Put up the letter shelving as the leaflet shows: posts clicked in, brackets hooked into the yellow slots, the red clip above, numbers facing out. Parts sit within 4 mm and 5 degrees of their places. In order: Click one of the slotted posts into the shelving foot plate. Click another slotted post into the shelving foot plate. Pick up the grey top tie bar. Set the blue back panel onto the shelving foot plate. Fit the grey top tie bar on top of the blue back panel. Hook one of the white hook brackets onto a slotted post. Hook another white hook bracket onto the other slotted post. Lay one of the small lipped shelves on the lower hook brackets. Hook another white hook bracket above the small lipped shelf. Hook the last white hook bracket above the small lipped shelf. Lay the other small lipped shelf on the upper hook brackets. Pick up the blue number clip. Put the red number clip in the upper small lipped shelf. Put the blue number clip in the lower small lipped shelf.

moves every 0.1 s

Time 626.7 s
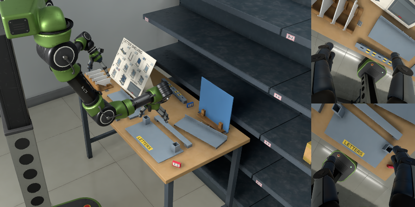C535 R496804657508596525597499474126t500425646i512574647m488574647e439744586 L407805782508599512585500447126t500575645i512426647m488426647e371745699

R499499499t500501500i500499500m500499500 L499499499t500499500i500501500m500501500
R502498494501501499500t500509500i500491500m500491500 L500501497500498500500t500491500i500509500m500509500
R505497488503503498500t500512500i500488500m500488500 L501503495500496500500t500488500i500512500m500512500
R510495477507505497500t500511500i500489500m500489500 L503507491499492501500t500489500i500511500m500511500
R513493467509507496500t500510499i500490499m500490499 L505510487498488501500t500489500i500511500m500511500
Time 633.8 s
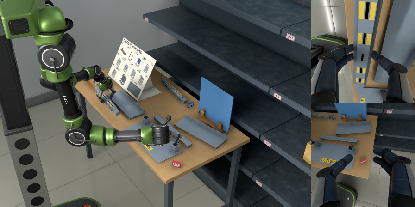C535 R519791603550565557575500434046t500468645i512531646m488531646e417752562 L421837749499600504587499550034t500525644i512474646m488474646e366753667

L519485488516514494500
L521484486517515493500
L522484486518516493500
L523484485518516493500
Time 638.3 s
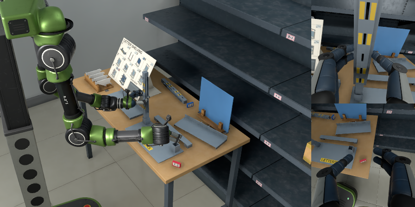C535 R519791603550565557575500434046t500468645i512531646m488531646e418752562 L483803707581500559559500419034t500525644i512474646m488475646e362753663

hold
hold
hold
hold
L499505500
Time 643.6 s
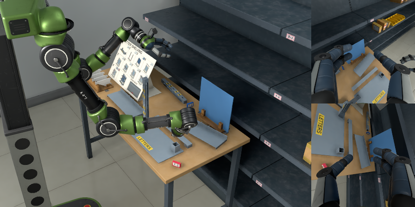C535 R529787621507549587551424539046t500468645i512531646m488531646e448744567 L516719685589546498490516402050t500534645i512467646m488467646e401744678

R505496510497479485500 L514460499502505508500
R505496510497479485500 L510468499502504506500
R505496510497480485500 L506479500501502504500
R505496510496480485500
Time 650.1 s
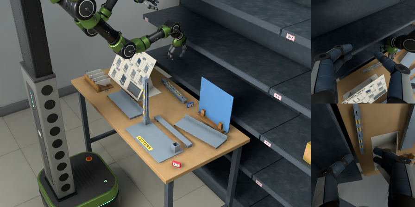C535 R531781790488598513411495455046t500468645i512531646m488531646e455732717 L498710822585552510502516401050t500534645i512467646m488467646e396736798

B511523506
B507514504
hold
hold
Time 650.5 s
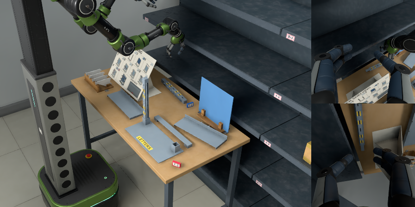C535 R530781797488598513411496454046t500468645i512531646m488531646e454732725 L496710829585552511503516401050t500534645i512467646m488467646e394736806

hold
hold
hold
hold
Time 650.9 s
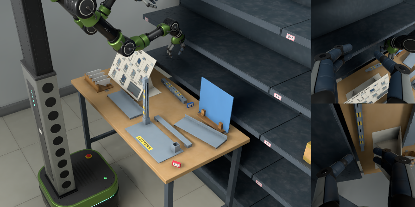C535 R530781796488598514411496454046t500468645i512531646m488531646e454732725 L497709827584552511503517401050t500534645i512467646m488467646e394736806

hold
hold
hold
hold
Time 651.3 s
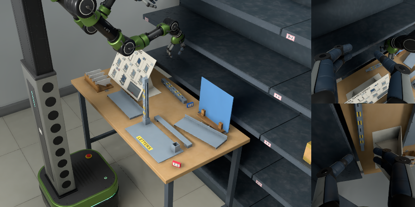C535 R530781796488598513411496454046t500468645i512531646m488531646e454732725 L497710828584552511503517401050t500534645i512467646m488467646e394736806

R499500498 L499500498
R499504499e502503502 L499504499e501504501
R499510500e502509502 L499511500e501510501
R499518500e502517502 L499518500e501518501
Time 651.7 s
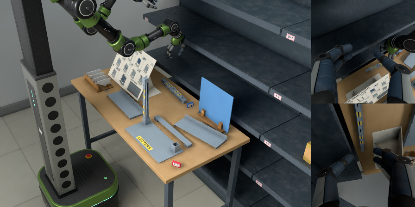C535 R530783796488598513411496454046t500468645i512531646m488531646e454733725 L497712827584552511503517401050t500534645i512467646m488467646e394737806

R499524500e502522502 L499525500e500524500
R499531499e502525501 L499531499e499528499
R499532499e502526501 L499532499e498529499
R499530499e502526501 L499530499e499528500
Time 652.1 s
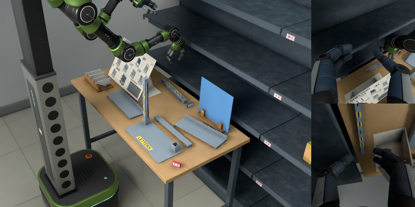C535 R530793796488598513411495454046t500468645i512531646m488531646e454741725 L497721827584552511503517401050t500534645i512467646m488467646e393745806

R499528499e502526501 L499528499e500527500
R499526499e502525502 L499526499e501526501
R499526499e502525502 L499526499e501526501
R499525500e502525502 L499525499e502526501
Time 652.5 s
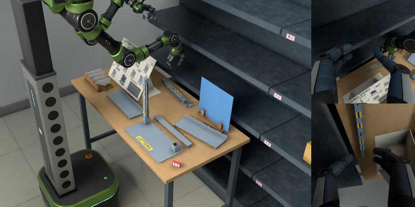C535 R530802796488598513411496454046t500468645i512531646m488531646e454750725 L497730827584552511503517401050t500534645i512467646m488467646e393754806

R499526500e502526502 L499526499e501527501
R499526500e502526502 L499527499e501527501
R499527499e502526501 L499527500e501527501
R499526499e502526501 L499526500e501527501
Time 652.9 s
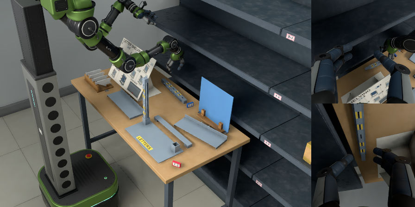C535 R530811796488598513411496454046t500468645i512531646m488531646e454758725 L497739827584552511503517401050t500534645i512467646m488467646e393763806

R499527499e502526501 L499527500e501527501
R499526499e502526501 L499527499e501527501
R499526499e502526501 L499527499e501527501
R499526499e502526501 L499526499e501527501
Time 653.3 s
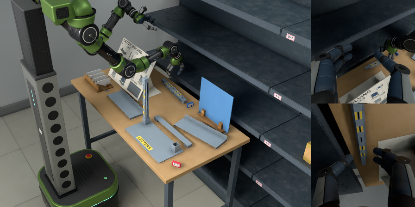C535 R530820796488598513411496454046t500468645i512531646m488531646e454767725 L497748828584552511503517401050t500534645i512467646m488467646e393772806

R499524499e502526501 L499524499e502526501
R499520499e502525502 L499519499e504524503
R500513500e502517502 L499513499e504517502
R500506500
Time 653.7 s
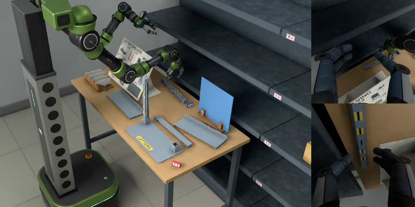C535 R530826796488598513411496454046t500468645i512531646m488531646e454776725 L497754827584552511503517401050t500534645i512467646m488467646e394780806

hold
hold
hold
R499508499 Lt500492500i500508500m500508500
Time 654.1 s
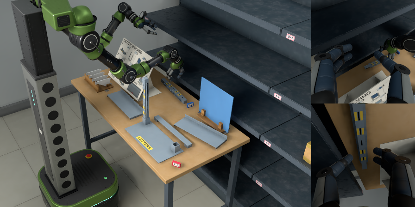C535 R530826796488598513411496454046t500468645i512531646m488531646e454777725 L497754827584552511503517401049t500534645i512467646m488467646e394781806

R500517499 Lt500498500i500502500m500502500
R501527499 Lt500488497i500509498m500509498
R501532499 Lt500495500i500505500m500505500
R501532499
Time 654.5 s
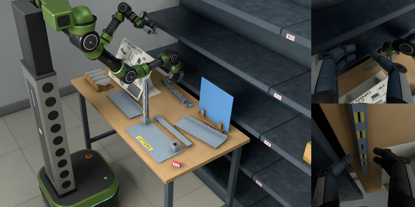C535 R531834796488598513411495454046t500468645i512531646m488531646e455776725 L497755827584552511503517401032t500524644i512475646m488475646e394781806

R500527499 Lt500498501i500503501m500503501
R500518499 Lt500499500i500501500m500501500
Lt500487496i500510497m500510497
Lt500499500i500502500m500502500
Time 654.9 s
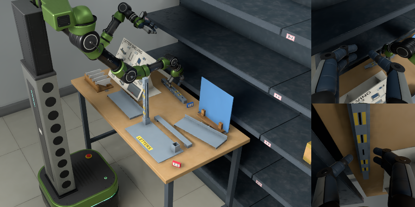C535 R531840796488598513411495454046t500468645i512531646m488531646e455776725 L497755827584552511503517401020t500518643i512481645m488481645e394781806

R499500499 Lt500494498i500505499m500505499
Lt500505503i500498502m500498502
Lt500504502i500498501m500498501
R498504500 Lt500504502
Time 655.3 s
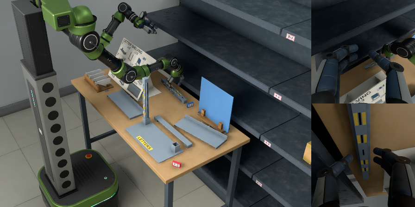C535 R531841796488598513411496454046t500468645i512531646m488531646e455776725 L497755827584552511503517401024t500521645i512480646m488480646e394781806

R498512501
R497520502
R497524503
R496523502
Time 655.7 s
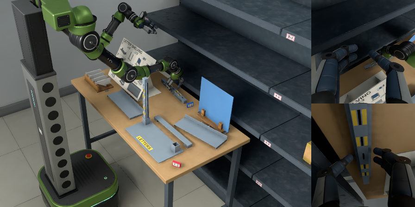C535 R530846797488598513411495454046t500468645i512531646m488531646e456775726 L497755827584552511503517401026t500522646i512479646m488479647e394781806

R497518502
R497512501
hold
hold
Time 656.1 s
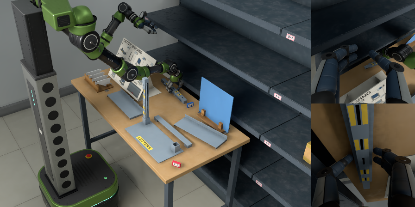C535 R530851797488598513411495454046t500468645i512531646m488531646e456774727 L497755827584552511503517401026t500522646i512479646m488479647e394781806

hold
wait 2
Rt500504500i500495500m500495500
hold
Rt500504500i500495500m500495500
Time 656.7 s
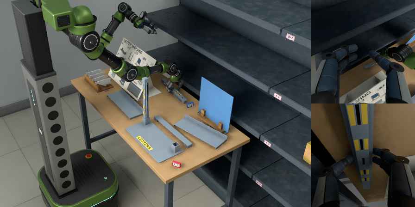C535 R530851797488598513411496454040t500470645i512528646m488528646e456774727 L497755827584552511503517401026t500522646i512479646m488479647e394781806

Rt500504500i500495500m500495500
Rt500500501i500499500m500499500
Rt500511497i500492498m500492498
Rt500522492i500483495m500483495
Rt500529487i500477492m500477492
R499497499t500527489m500477492
R499492499t500527489i500476492m500476492
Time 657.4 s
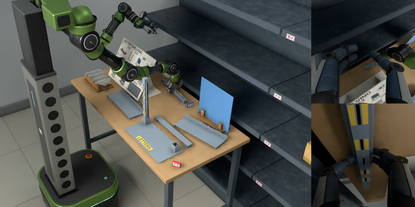C535 R530851797488598513411496454034t500475644i512526646m488526646e456774727 L497755828584552511503517401026t500522646i512479646m488479647e394781806

R499484499m500475491 L498498499
R500474500
R499469500
R499467500
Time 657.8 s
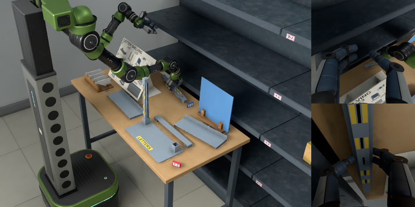C535 R530845797488598513411496454034t500475644i512526646m488526646e455776726 L497755827584552511503517401026t500522646i512479646m488479647e394781806

R499473499
R499482499
hold
hold
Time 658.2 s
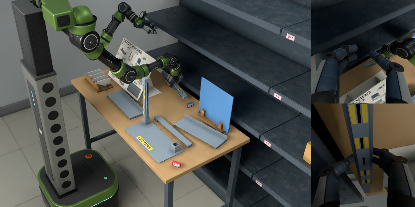C535 R530839797488598513411496454034t500475644i512526646m488526646e454776726 L497754827584552511503517401026t500522646i512479646m488479647e394781806

hold
hold
hold
R498495497501503501500
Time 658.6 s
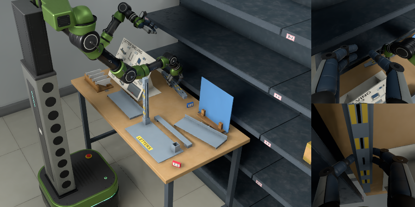C535 R530839797488598513411496454034t500475644i512526646m488526646e454776726 L497754827584552511503517401026t500522646i512479646m488479647e394781806

R496492495503507503500
R493488492505513506500
R491484491507517508500
R489482489508520510500
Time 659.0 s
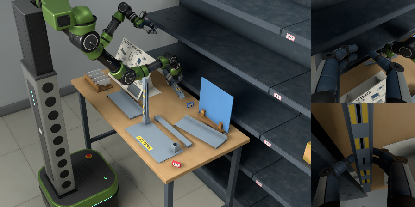C535 R528836796485597519407493464034t500475644i512526646m488526646e453778723 L497754827584552511503517401026t500522646i512479646m488479647e394781806

R489480488509522510500
R489480488509522510500
R489479488509522510500
R489479488509522511500
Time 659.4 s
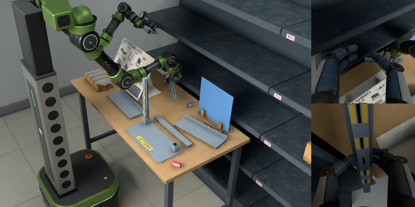C535 R525830793481592533402485487034t500475644i512526646m488526646e449782719 L497754827584552511503517401026t500522646i512479646m488479647e394781806

R490479488509523511500
R489479487509523510500
R489479487509522510500
R489479487509522510500
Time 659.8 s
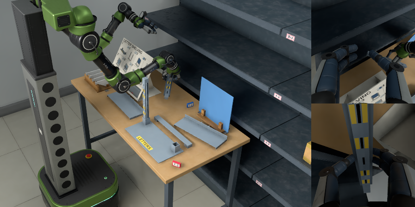C535 R521824789481586547404474509034t500475644i512526646m488526646e446786714 L497755827584552511503517401026t500522646i512479646m488479647e394781806

R489480488509522510500
R489480488509522510500
R489481488509522510500
R489480488509522510500t500526490i500475491
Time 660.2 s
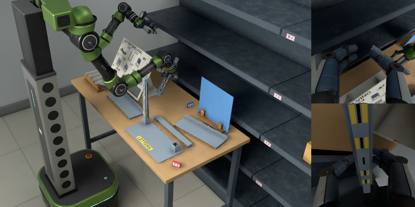C535 R518817786486579560412462529034t500475644i512526646m488526646e441789710 L497755827584552511503517401026t500522646i512479646m488479647e394781806

R489480487509522511500
R489480487509522511500
R489481487509522511500
R489481488509522511500
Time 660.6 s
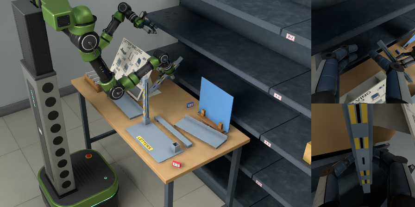C535 R516812783492572569425450543034t500474644i512525646m488525646e437791706 L497754827584552511503517401026t500522646i512479646m488479647e394781806

R489481488509522511500
R489481487509522511500
R489482487509522511500
R489481486510521511500
